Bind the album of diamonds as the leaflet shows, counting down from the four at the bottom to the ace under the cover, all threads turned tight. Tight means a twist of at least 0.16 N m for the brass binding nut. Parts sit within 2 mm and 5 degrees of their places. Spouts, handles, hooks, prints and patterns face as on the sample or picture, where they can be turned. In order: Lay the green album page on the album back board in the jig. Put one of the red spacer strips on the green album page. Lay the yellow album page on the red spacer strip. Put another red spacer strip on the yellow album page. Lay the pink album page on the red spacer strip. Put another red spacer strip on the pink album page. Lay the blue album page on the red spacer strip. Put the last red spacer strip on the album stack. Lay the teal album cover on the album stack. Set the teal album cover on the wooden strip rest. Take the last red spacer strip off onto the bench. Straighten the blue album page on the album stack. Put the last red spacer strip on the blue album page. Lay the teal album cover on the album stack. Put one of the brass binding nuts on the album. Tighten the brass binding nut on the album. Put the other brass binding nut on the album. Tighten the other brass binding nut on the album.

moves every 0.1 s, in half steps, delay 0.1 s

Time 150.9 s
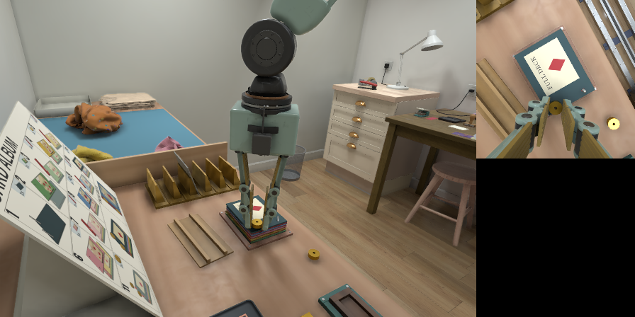C524 R509583375500600501597500476022e584410354

R500502500499584502500
R500502500500584500500
R500502500500584500500
R500502500500584500500
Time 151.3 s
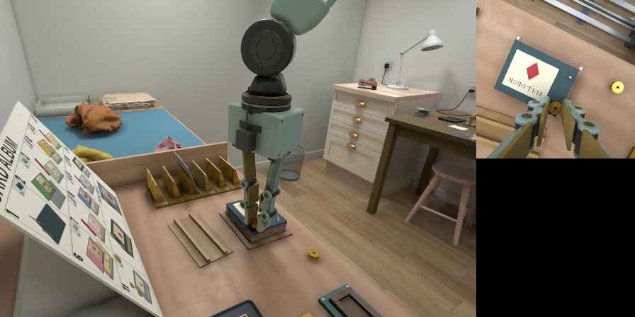C524 R509583375500600501566500425022e584410355

R500502500500584500500
R500502500500584500500
R500502500502584501500
R500502500502584501500
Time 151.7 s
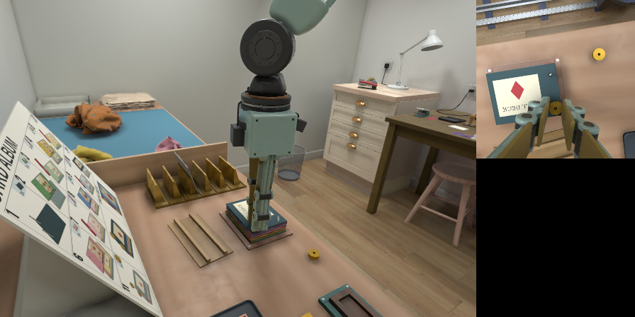C524 R509583375500600500512500401022e584410355

R500502500500584503500
R500502500499584502500
R500502500500586500500
R500502500498586499500
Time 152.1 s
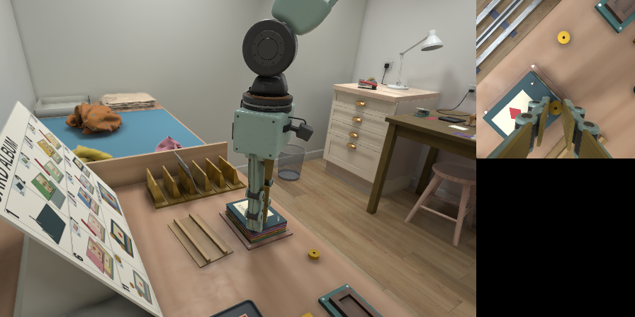C524 R509583375500600501454501411022e584410355

R500502500499584502500
R502502501499584502500
R500502500500584500500
R500502500500584500500
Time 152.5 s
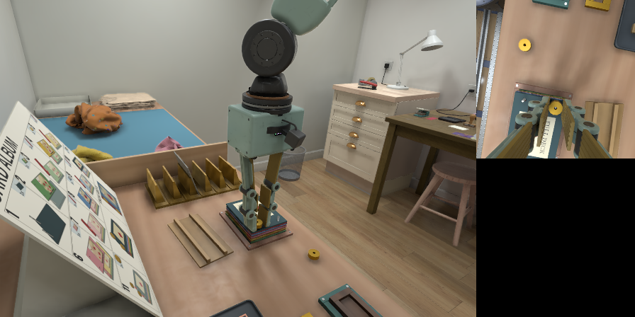C524 R509583375500600501411500454022e584410355

R500502500500584500500
R500502500500584500500
R500502500499584502500
R500502500499584502500
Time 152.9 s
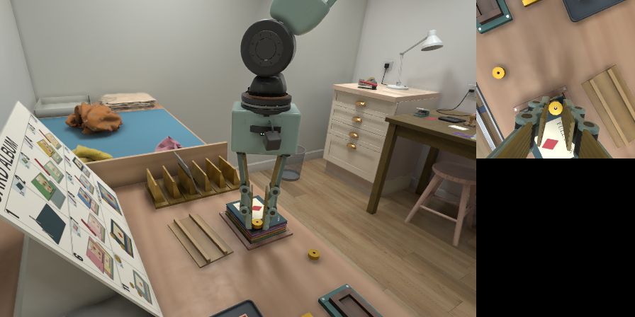C524 R509583375500600501401500513022e584410355

R500502500500584500500
R500502500500584500500
R500502500502584501500
R500502500499584502500
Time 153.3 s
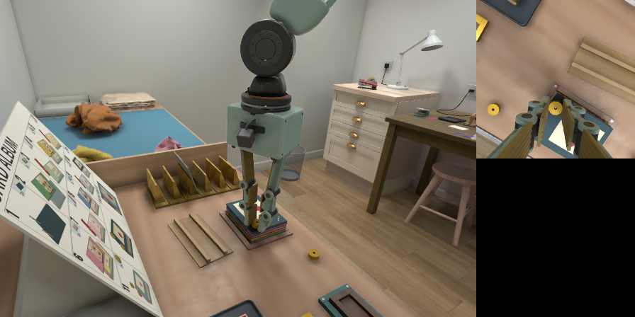C524 R509583375500600501425500567022e584410355

R500502500499586502500
R500502500500586500500
R500502500500584500500
R500502500500580500510
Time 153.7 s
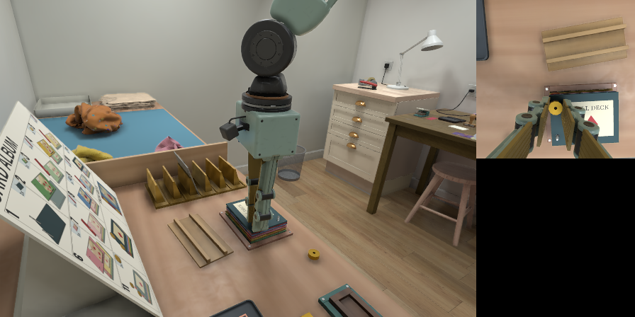C524 R509583375500600500477500597022e584410355

R500502500500554500507
R500502500500522500500
hold
R500498500500496500500
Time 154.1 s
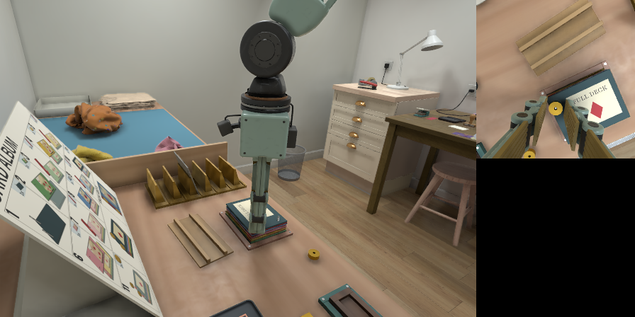C524 R509584375500600500509500600030e584410355

R500500500500470500500
R500500500500438500500
R500500500500418500500
R500500500500414500500
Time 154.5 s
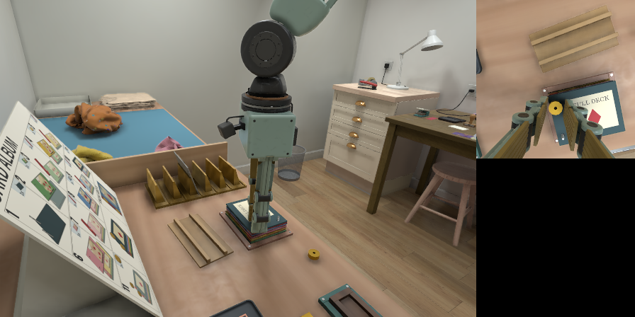C524 R509584375500600500480500598030e584410355

R500500500500416500500
R500500500500416500500
R500500500500416500500
R500500500500416500500
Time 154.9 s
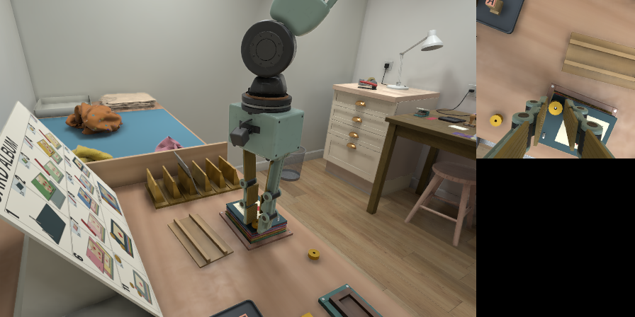C524 R509584375500600500428500569030e584410355

R500500500500416500500
R500500500500416500500
R500500500501416498500
R500500500501416498500
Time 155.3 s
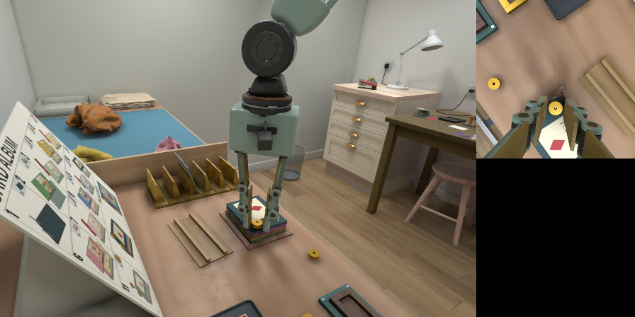C524 R509584375500600501400500508030e584410355

R500500500500416500500
R500500500500416500500
R500498500500416500500
R500500500500416500500
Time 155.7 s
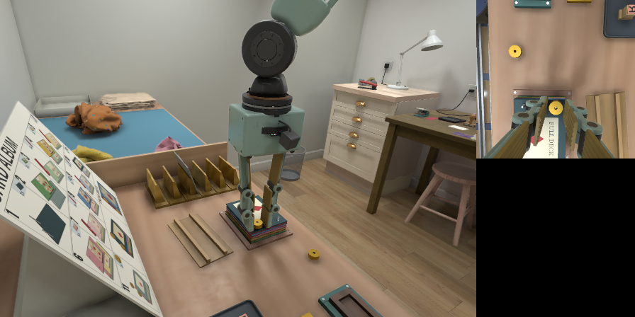C524 R509584375500600501410500457030e584410355

R500500500500416500500
R500500500501416498500
R500500500501418498500
R500500500500416500500
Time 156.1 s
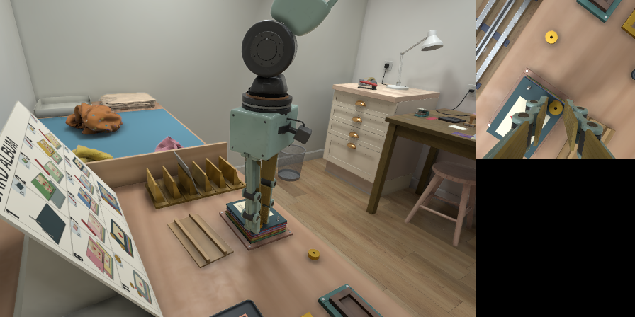C524 R509584375500600501450501413030e584410355

R500500500498416499500
R500500500498416499500
R500500500500416500500
R500500500500416500500
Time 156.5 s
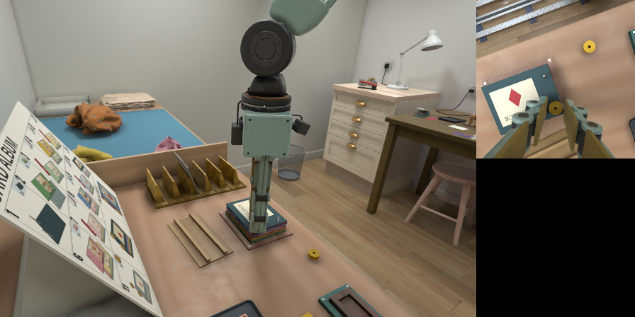C524 R509584375500600500508500400030e584410355

R500498500500416500500
R500500500500416500500
R500500500500416500500
R500500500500416500500
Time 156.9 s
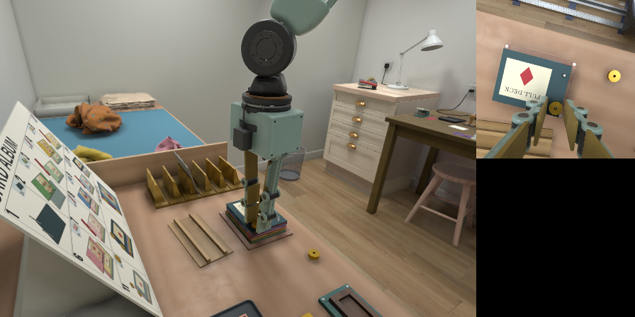C524 R509583375500600500564500423030e584410355

R500500500501418498500
R500500500500418500500
R500500500500416500500
R502500501500416500500
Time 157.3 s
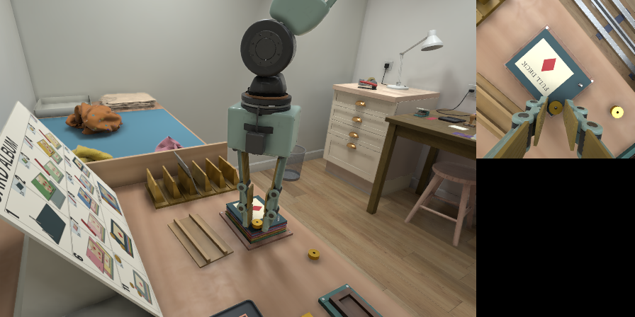C524 R509584375500600500596500472030e584410355

R500500500500416500500
R500500500500416500500
R500500500500416500500
R500500500500416500500
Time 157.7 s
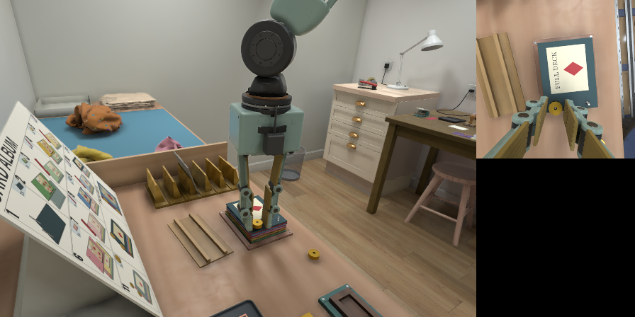C524 R509584375500600500595500532030e584410355

R500500500500434500500
R500500500500466500500
hold
hold
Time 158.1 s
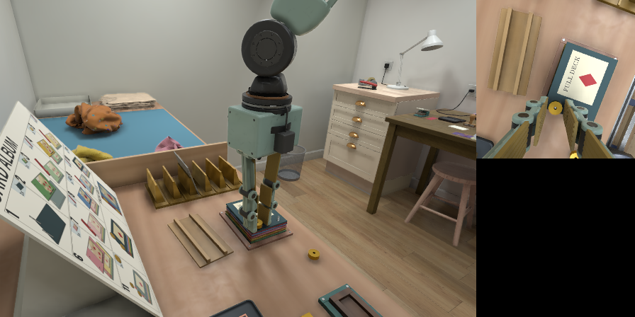C524 R509583375500600500576500565030e584410355

R500500500500502500488
hold
hold
hold
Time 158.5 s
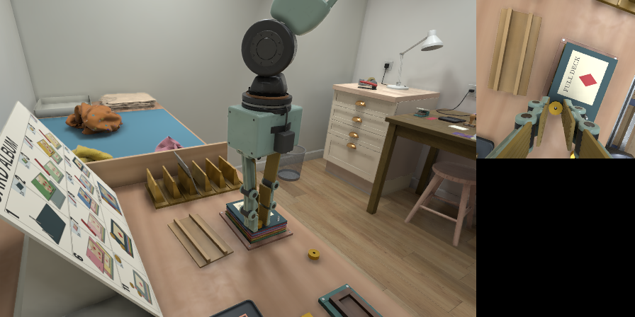C524 R509583375500600500577500564023e584410355

hold
hold
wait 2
R500502500500534500500
R500502500500568500500
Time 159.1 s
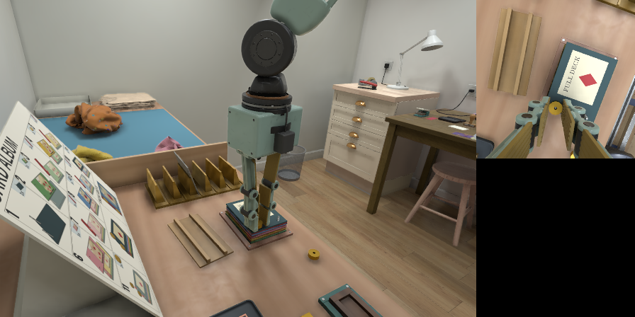C524 R509583375500600500578500563022e584410355

R500502500500584500500
R500502500500586500500
R500502500500588500500
R500502500500588500500
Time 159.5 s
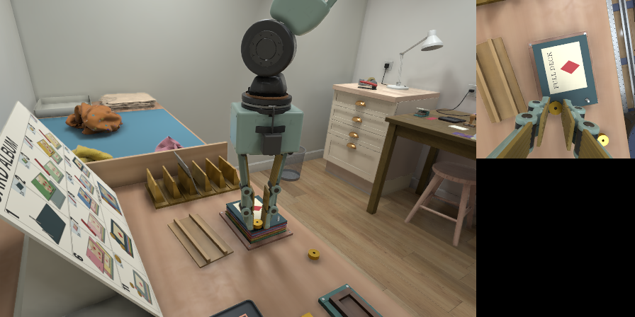C524 R509583375500600500600500508022e584410355

R500502500500586500500
R500502500500586500500
R500502500500586500500
R500502500500588500500
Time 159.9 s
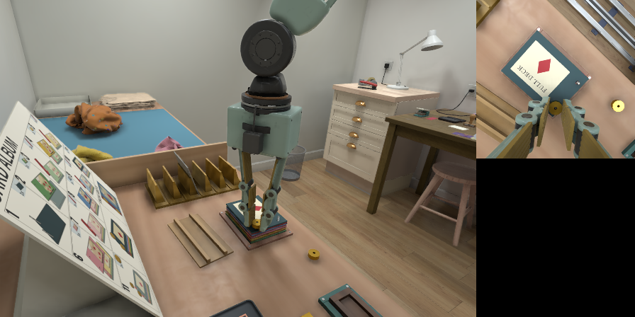C524 R509583375500600500585500448022e584410355

R500502500502588501500
R500502500502586501500
R500502500500586500500
R500502500499586502500
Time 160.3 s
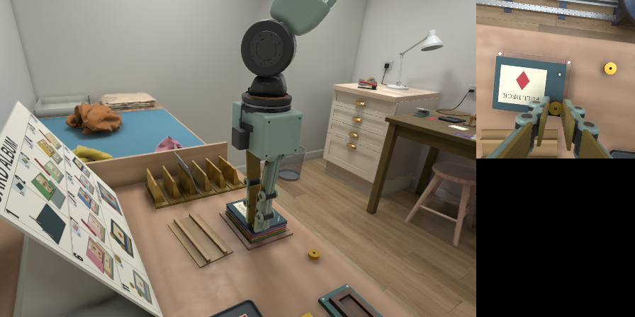C524 R509584375500600501539501408022e584410355

R500502500499588502500
R500502500500588500500
R500502500500588500500
R500502500500586500500
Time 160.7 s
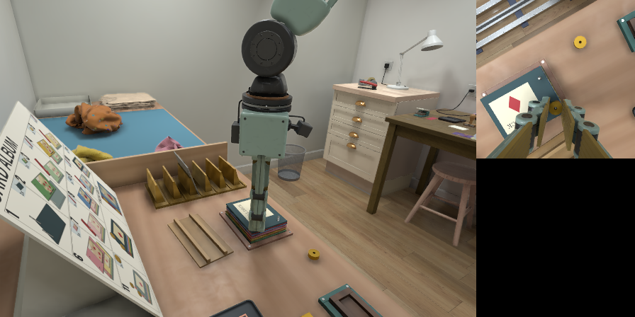C524 R509584375500600500478500403022e584410355

R500502500500586500500
R500502500500586500500
R500502500500588500500
R500502500500588500500
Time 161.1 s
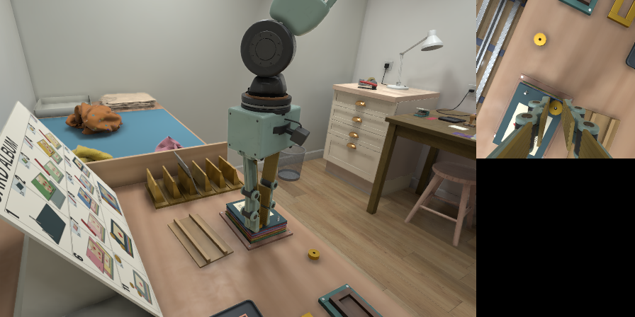C524 R509584375500600501425500434022e584410355

R500502500500586500500
R500502500500586500500
R500502500500586500500
R500502500499588502500
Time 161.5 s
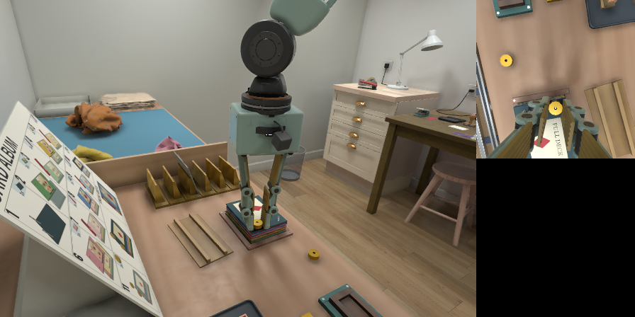C524 R509584375500600501400500490022e584410355

R500502500499588502500
R500502500500588500500
R500502500500586500500
R500502500500586500500
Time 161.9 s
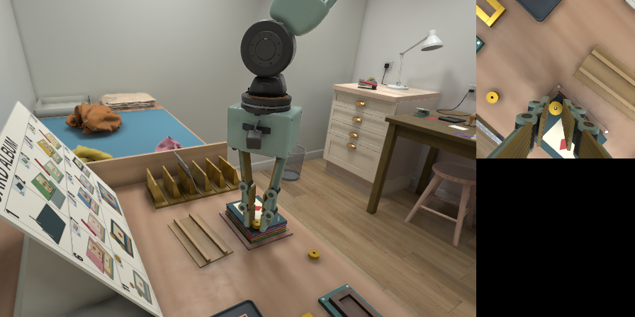C524 R509584375500600500418500557022e584410355

R500502500500586500500
R500502500500588500500
R500502500500586500500
R500502500502586501500
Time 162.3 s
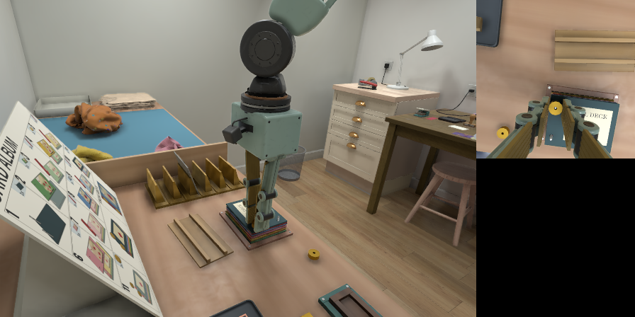C524 R509584375500600500466500594022e584410355

R500502500502584501510
R500502500500560500507
R500502500500526500500
hold
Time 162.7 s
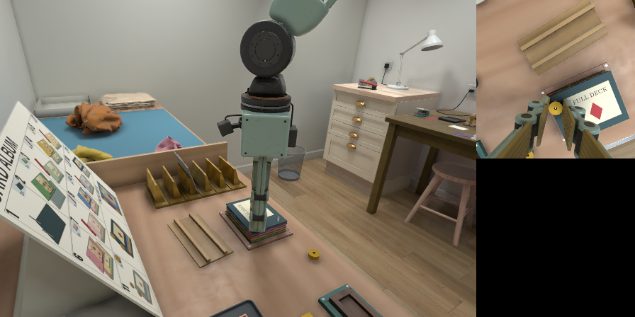C524 R509584375501600500508500600033e584410355

hold
R500500500500472500500
R500500500500440500500
R500500500500420500500
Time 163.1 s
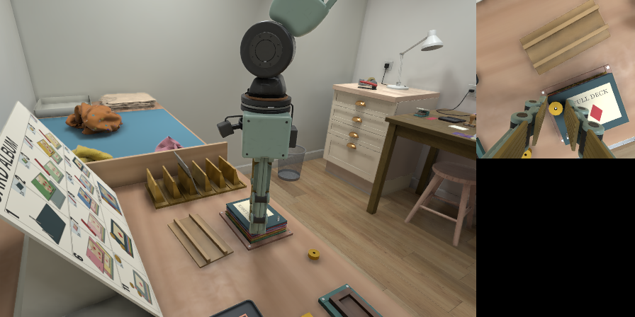C524 R509584375500600501489499599030e584410355

R500498500500416500500
R500500500500416500500
R502500501500416500500
R500500500500416500500
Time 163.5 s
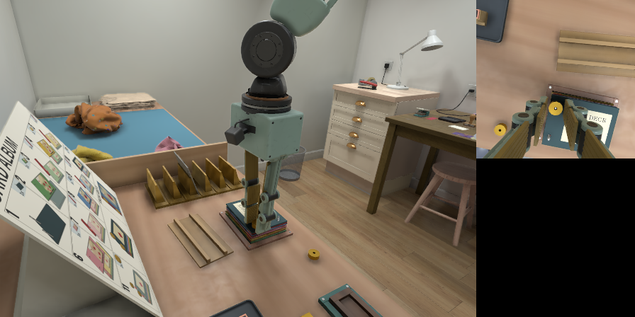C524 R509584375500600501440499580030e584410355

R500500500500416500500
R500500500500416500500
R500500500501416498500
R500498500501416498500
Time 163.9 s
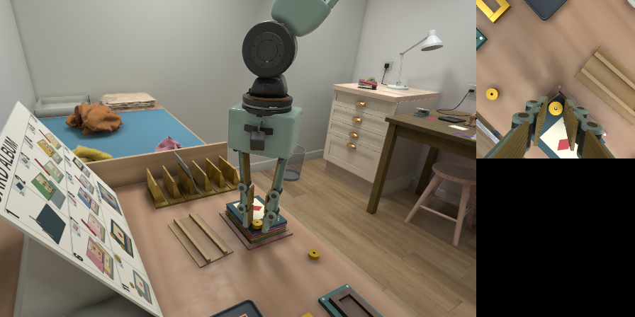C524 R510584375500600501405499532030e584410355

R500500500498416499500
R500500500498416499500
R500500500500416500500
R498500499500416500500
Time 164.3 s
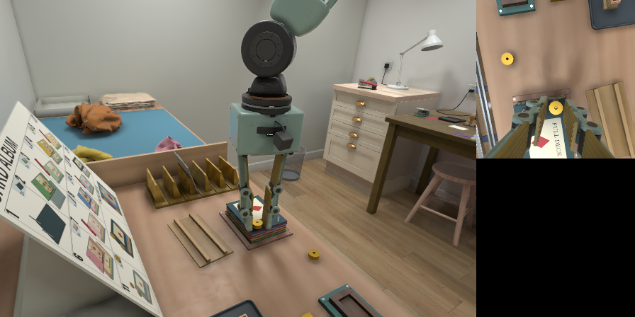C524 R509584375500600500404500472030e584410355

R500500500500416500500
R500500500500416500500
R500500500500416500500
R500500500501416498500
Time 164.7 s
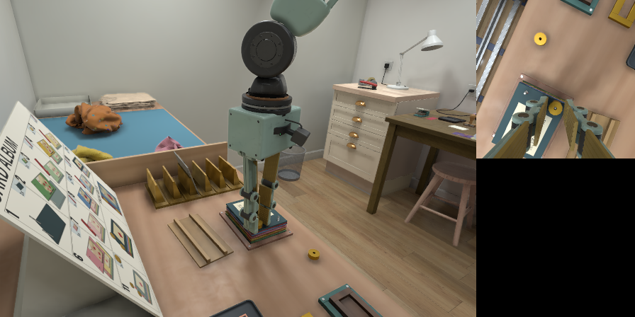C524 R509584375500600500437500422030e584410355

R500502500501416498500
R500500500500416500500
R502498501500416500500
R500500500500416500500
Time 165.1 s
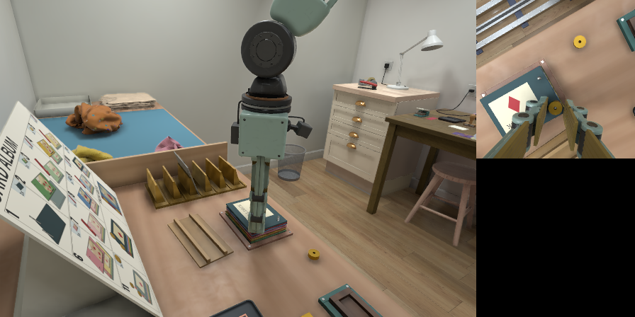C524 R509584375500600501492501400030e584410355

R500500500500416500500
R500500500500416500500
R500500500500416500500
R500500500501416498500
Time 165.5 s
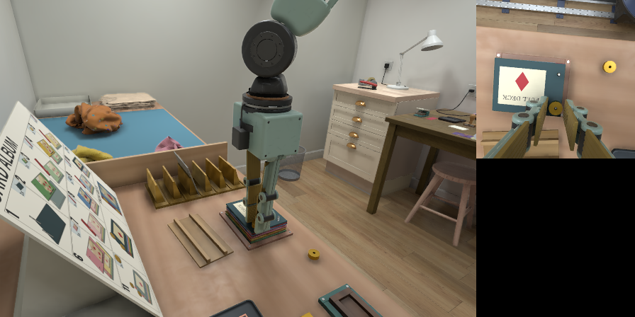C524 R509584375500600500550501414030e584410355

R500500500501416498500
R500500500500416500500
R500500500500416500500
R500500500500416500500
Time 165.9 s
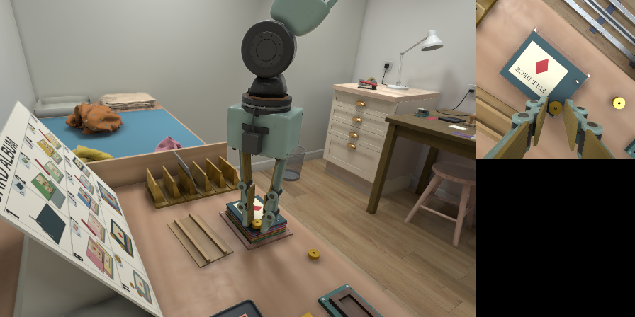C524 R509584375500600501593500464030e584410355

R500500500500416500500
R500498500500416500500
R500498500500416500500
R500500500501416498500
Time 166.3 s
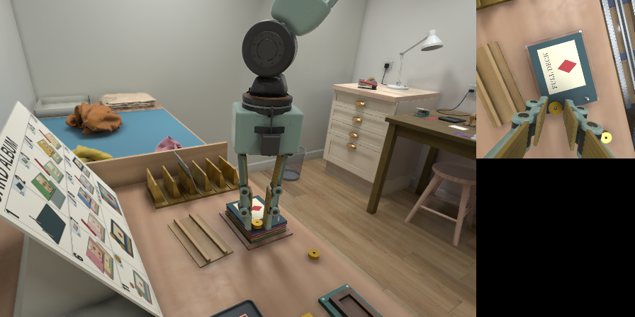C524 R509584375500600501599500516030e584410355

R500500500501416498500
R500500500500432500500
R500500500500464500500
hold
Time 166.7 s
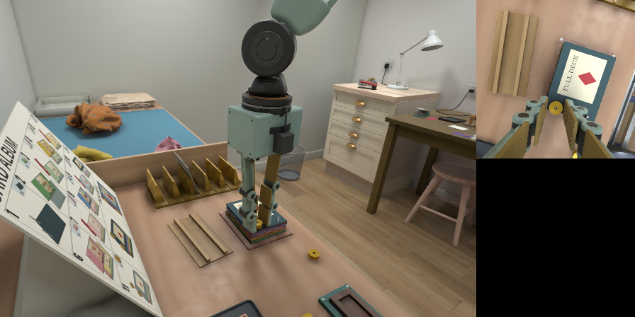C524 R509584375500600501577500564030e584410355

hold
R500500500500500500488
hold
hold
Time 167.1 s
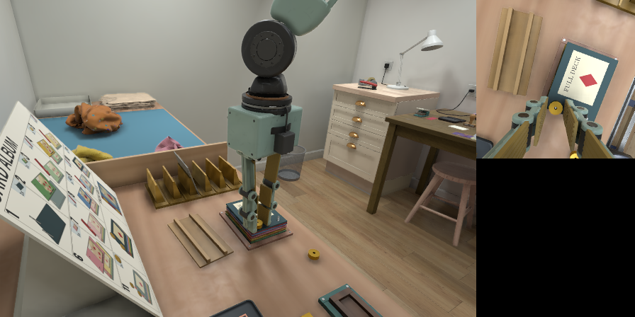C524 R509584375500600501576500565030e584410355

hold
hold
hold
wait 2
R500500500500534500500
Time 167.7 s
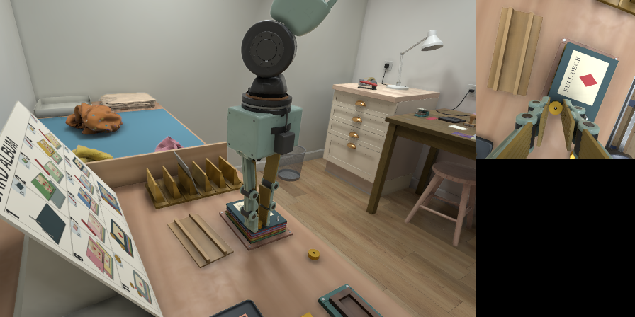C524 R509584375500600501576500565022e584410355

R500502500500570500500
R500502500500586500500
R500502500499586502500
R500502500499586502500
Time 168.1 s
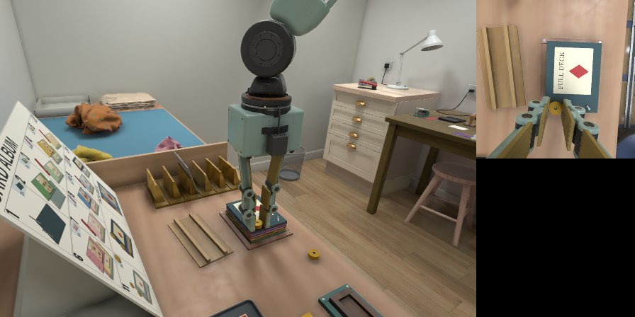C524 R509584375500600501595500531022e584410355

R500502500500588500500
R500502500500588500500
R500502500500586500500
R500502500499586502500
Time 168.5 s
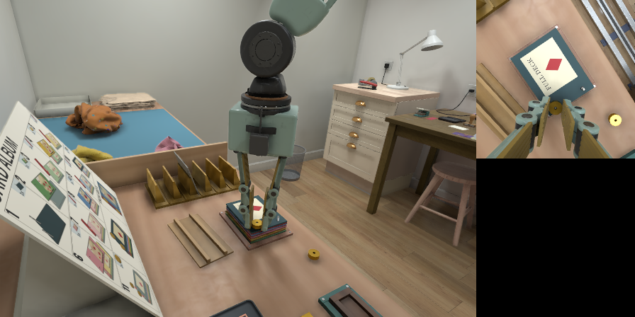C524 R509584375500600501595500469022e584410355

R500502500500588500500
R500502500500588500500
R500502500500586500500
R500502500500586500500
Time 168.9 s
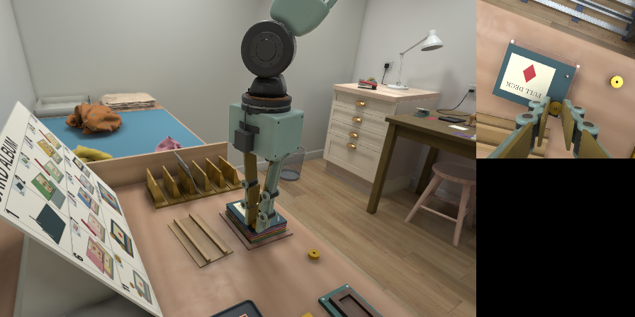C524 R509584375500600501559500420021e584410355

R500502500500588500500
R500502500500588500500
R500502500500586500500
R500502500500586500500
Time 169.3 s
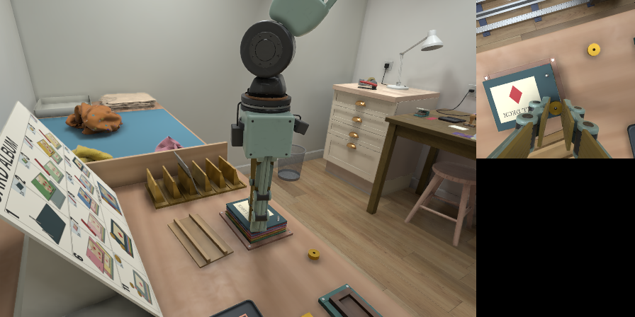C524 R509584375500600500501500400021e584410355

R500502500502586501500
R500502500502586501500
R500502500500586500500
R500502500499588502500
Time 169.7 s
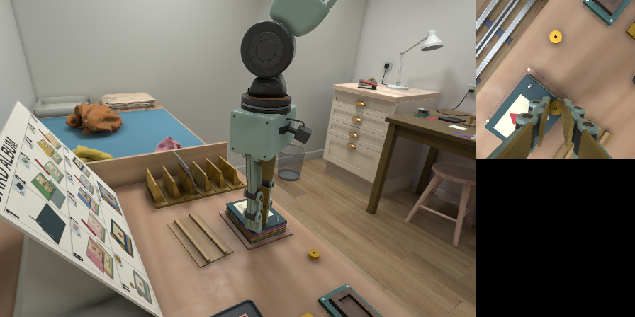C524 R509584375500600501443501418021e584410354

R500502500499588502500
R500502500500586500500
R500502500500586500500
R500502500500588500500
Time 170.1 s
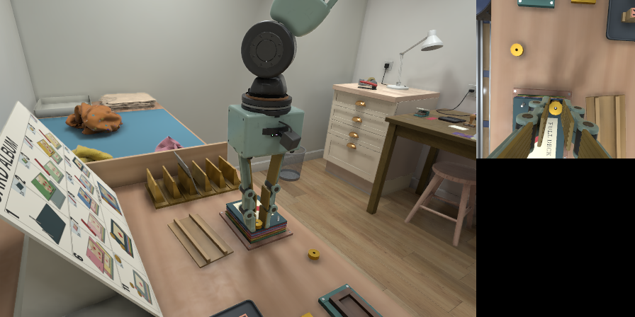C524 R509584375500600501406500467021e584410355

R500502500499588502500
R500502500499586502500
R500502500500586500500
R500500500500586500500
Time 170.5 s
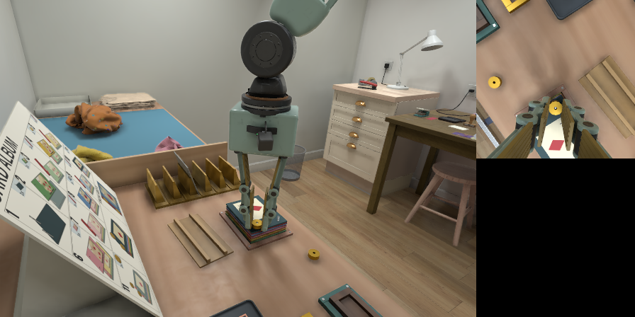C524 R509584375500600500404500528021e584410355

R500500500500588500500
R500500500500588500500
R500502500502586501500
R500502500502586501500
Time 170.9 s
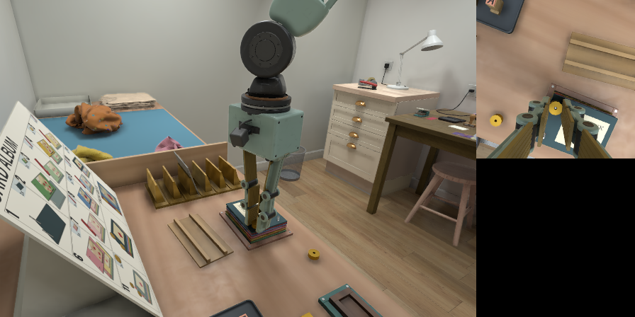C524 R509584375500600500439500579021e584410355

R500500500500588500500
R500500500500586500510
R500500500500558500509
R500500500500526500500
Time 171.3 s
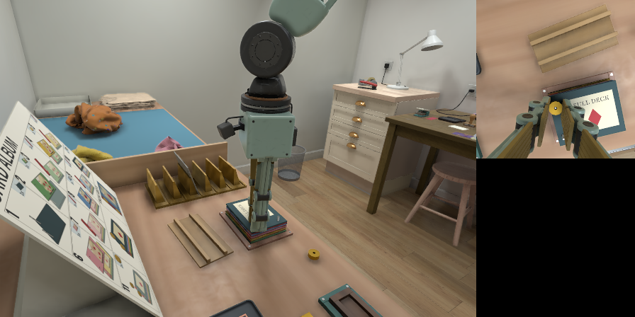C524 R509584375500600500496500600021e584410355

hold
R500500500500496500500
R500500500500470500500
R500500500500440500500
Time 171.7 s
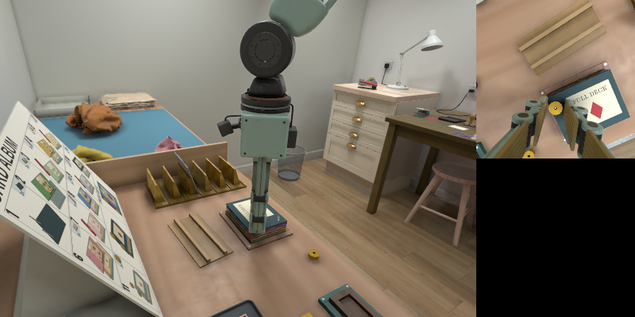C524 R509584375500600500507500600030e584410355

R500500500500420500500
R500500500500416500500
R500500500500416500500
R500500500500416500500
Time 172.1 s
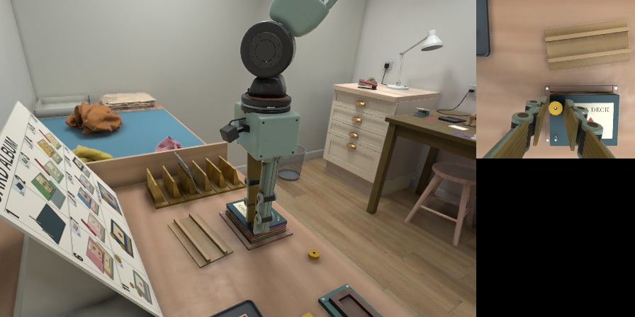C524 R509584375500600501459500591031e584410355

R500500500500416500500
R500500500500416500500
R500500500500416500500
R500500500500416500500
